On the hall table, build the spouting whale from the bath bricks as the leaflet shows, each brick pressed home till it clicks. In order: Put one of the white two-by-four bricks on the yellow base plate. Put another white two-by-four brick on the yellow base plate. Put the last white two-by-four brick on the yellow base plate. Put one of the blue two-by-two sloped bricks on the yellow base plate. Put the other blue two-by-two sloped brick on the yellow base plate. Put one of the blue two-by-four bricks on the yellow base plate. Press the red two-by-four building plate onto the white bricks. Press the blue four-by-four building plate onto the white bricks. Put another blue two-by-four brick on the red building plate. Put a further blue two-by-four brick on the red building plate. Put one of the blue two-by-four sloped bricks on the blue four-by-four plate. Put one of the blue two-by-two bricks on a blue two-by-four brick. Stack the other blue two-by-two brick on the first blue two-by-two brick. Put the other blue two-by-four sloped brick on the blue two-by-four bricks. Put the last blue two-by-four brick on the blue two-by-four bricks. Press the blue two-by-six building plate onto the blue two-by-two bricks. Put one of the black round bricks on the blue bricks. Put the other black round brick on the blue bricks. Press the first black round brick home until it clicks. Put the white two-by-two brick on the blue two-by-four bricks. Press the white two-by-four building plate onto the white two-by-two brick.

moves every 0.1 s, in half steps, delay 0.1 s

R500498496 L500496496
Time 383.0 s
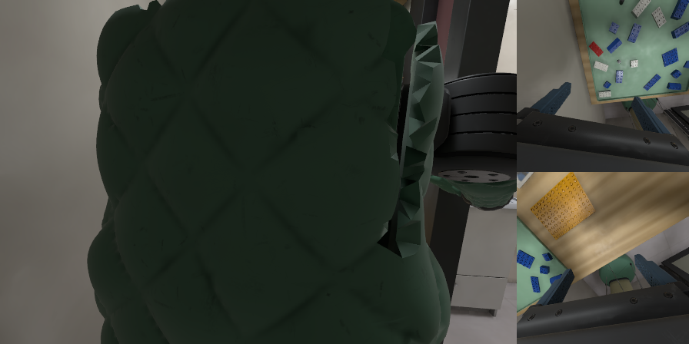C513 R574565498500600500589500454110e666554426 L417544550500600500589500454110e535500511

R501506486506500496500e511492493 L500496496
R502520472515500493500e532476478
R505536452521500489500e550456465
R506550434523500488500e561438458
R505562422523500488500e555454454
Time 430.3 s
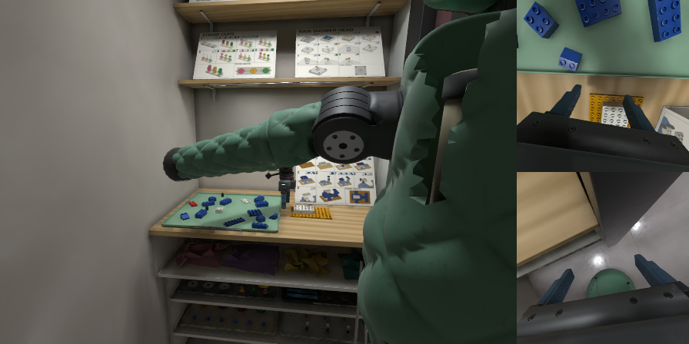C513 R647616445511594532595500467110e765564411 L530608537500600500532500595075e435539455

L376498485500518500500
L374498484500518500500
L376496485500518500500
L378496485500518500500
L374496484500518500500
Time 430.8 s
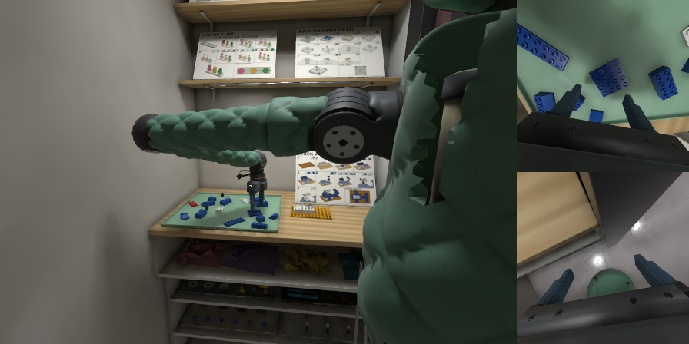C513 R647616445511594532595500467110e765564411 L496608533500600500548500588075e422512438

L375496482500518500500
L377496483500518500500e492444470
L377498483500518502500
L378496485500518502500
L377498483500520500500
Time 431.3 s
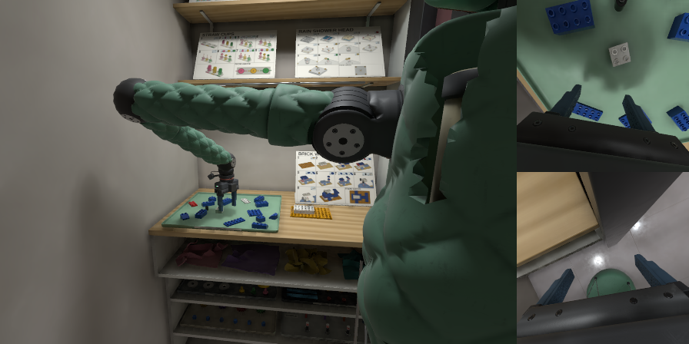C513 R647616445511594532595500467110e766564410 L462608529500600500563500578075e419490427

L379496483500518500500
L389494485500516502500
L398496488500514502500
L417498488500512500500
L433496489502510500500
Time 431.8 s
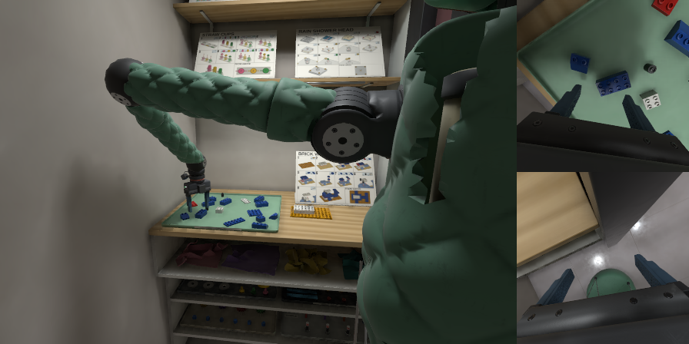C513 R647616445511594532595500467110e766564410 L430608525500600500575500567075e418480421

L451496491
L464494494500502502500
L479496495500502500500
L491496496
L497496497
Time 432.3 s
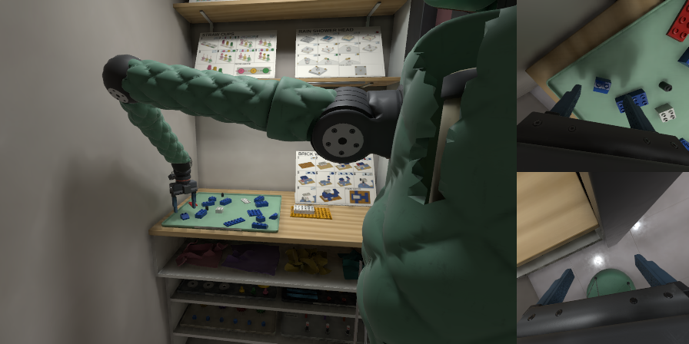C513 R647616445511594532595500468110e766564410 L417608523500600500578500563075e418479420

L500496498
hold
hold
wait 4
L503496497
hold
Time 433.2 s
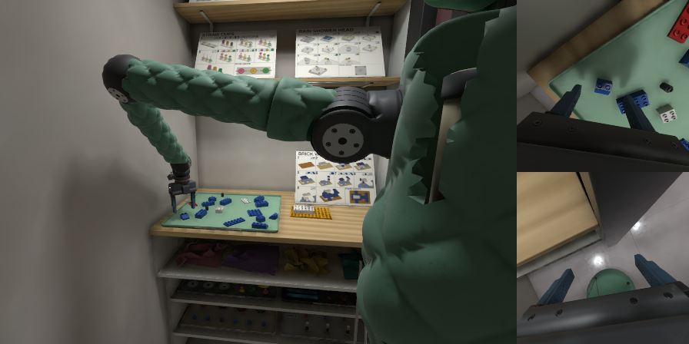C513 R647616445511594532595500468110e766564410 L416608523500600500578500563075e418479420

hold
hold
L502516498500500500473
L503536497
L503536497
L500524498
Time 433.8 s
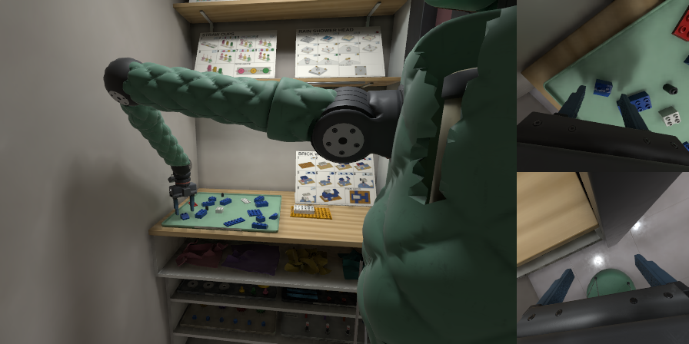C513 R647616445511594532595500467110e766564410 L417612523500600500578500563050e418481421

L501510496
L501498496
hold
hold
L500496498500502500472
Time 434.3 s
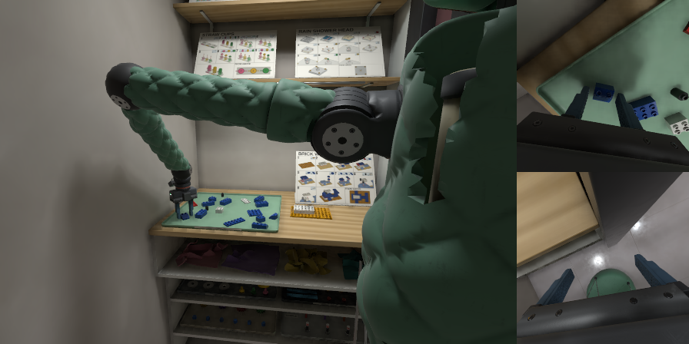C513 R647616445511594532595500468110e766564410 L417616523500600500578500563048e418483422

hold
hold
hold
hold
hold
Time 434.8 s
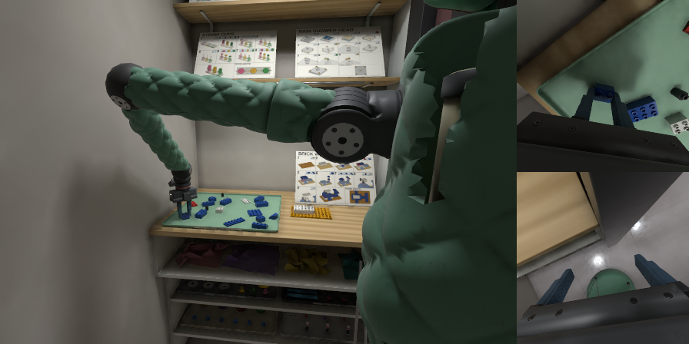C513 R647616445511594532595500467110e766564410 L417616523501600500579500562030e418483422

L502490498
L505466497
L511442498
L527446498500504500500
L548468498500508500500
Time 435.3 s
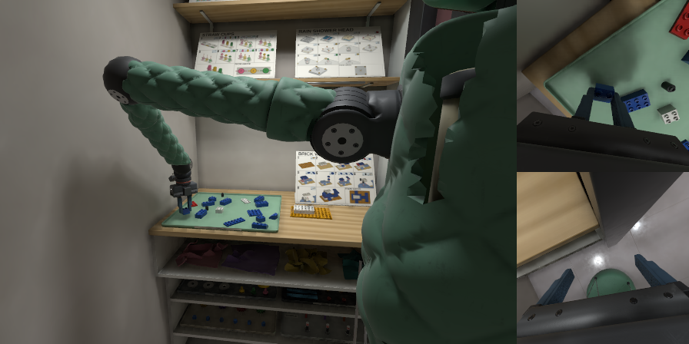C513 R647616445511594532595500467110e766564410 L418608523500600500579500562030e418479420

L570486499500512500500
L590496502500516500500
L610498504500520500500
L622496503500522500500
L629494502500522500500
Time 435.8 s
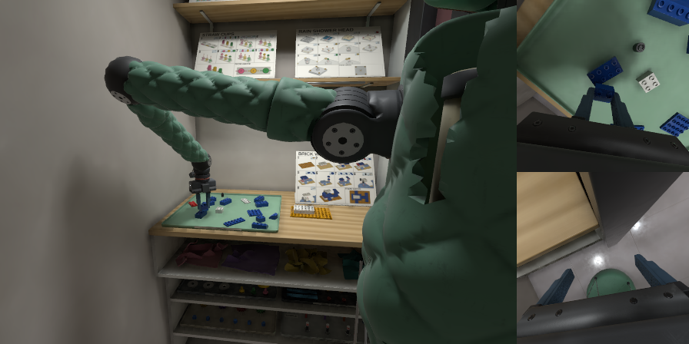C513 R647616445511594532595500467110e766564410 L442606525500600500587500550030e419479421

L633494503500522500500
L627494502500522500500
L627496502500522498500
L628498504500524498500
L628496504500524500500
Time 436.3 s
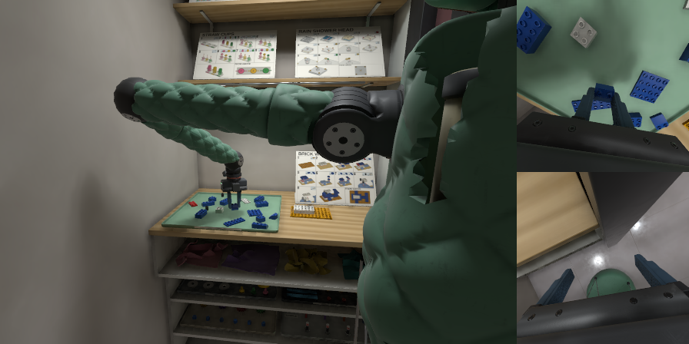C513 R647616445511594532595500468110e765564410 L477606526500600500595500530030e419491428

L629496502500522500500
L631496502500522500500
L631496502500524500500
L633496503500524500500
L629496502500522500500e549612566
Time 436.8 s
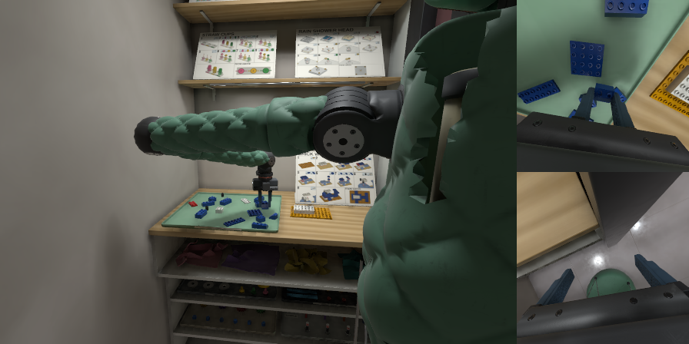C513 R647616445511594532595500467110e765564411 L512606529500600500600500508030e423517441

L627496502500522498500e560604571
L618496502500520498500e563598565
L604498501500518500500
L588498501502514500500
L572498500502510500500
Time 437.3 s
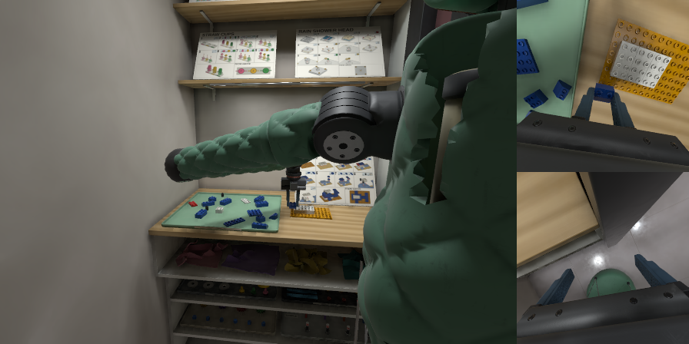C513 R647616445511594532595500468110e765564411 L543606530500600500599500489030e437542457

L553496500500508500500
L537498498
L521502498500502500500
L513504499
L505502497
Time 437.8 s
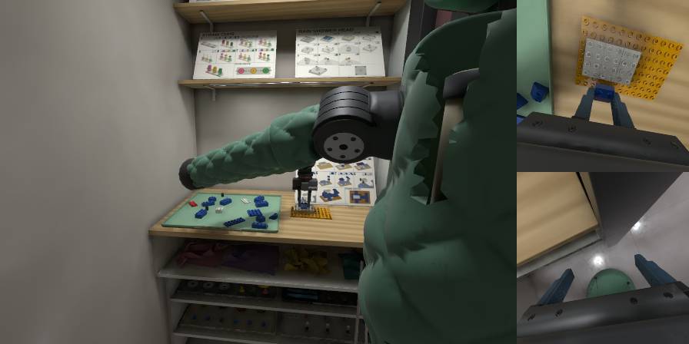C513 R647616445511594532595500468110e765564411 L554606531500600500599500484030e446551465

hold
hold
L502496498
hold
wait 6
L499518496
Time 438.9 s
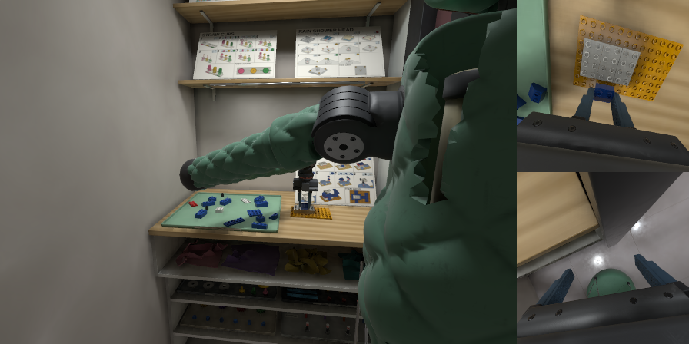C513 R647616445511594532595500467110e765564411 L554607531500600500599500484030e447552465

L499536496
L500532500
L502518502
L504510501
L505506497
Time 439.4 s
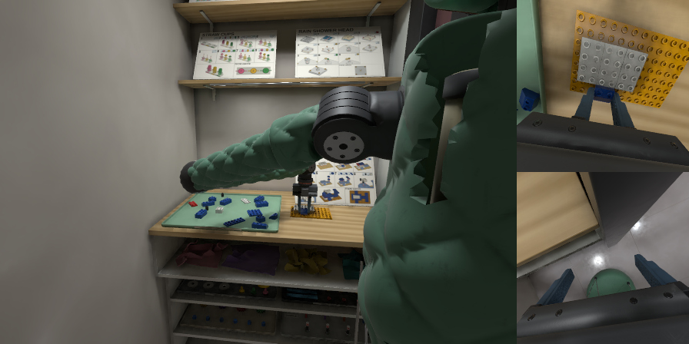C513 R647616445511594532595500468110e765564411 L554614531500600500599500484030e447554464

L498502498
hold
L500498498
L505500497
L505506497
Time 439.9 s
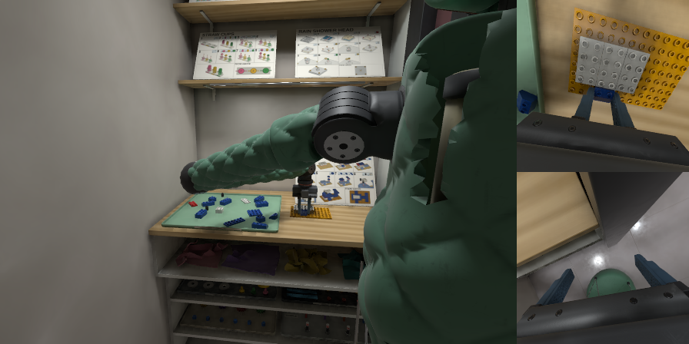C513 R647616445511594532595500467110e765564411 L554615531500600500599500484030e447555464

L501514494
L499516494
hold
L501506496
L500500498
